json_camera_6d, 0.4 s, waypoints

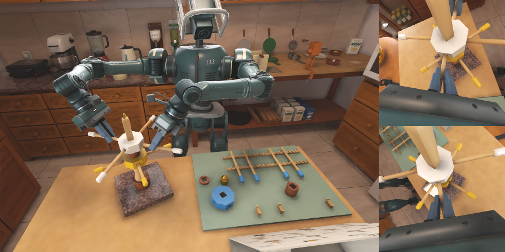R -273 40 681, 48 80 36, -31 55 -78, 9. L -114 65 636, -53 79 33, 29 -19 94, 9. Base. Camera 655, -3 -83 -56
{"right": {"position": [-0.273, 0.040, 0.681], "rotation": [0.818, -0.261, -0.513, -0.313, 0.545, -0.777], "gripper": 0.009}, "left": {"position": [-0.114, 0.065, 0.636], "rotation": [-0.800, -0.587, 0.125, 0.289, -0.195, 0.937], "gripper": 0.009}, "base": [0.000, 0.000, 0.000]}

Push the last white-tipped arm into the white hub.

{"right": {"position": [-0.256, 0.042, 0.677], "rotation": [0.813, -0.277, -0.512, -0.306, 0.545, -0.781], "gripper": 0.000}, "left": {"position": [-0.130, 0.061, 0.643], "rotation": [-0.784, -0.608, 0.123, 0.298, -0.194, 0.935], "gripper": 0.000}, "base": [0.000, 0.000, 0.000]}
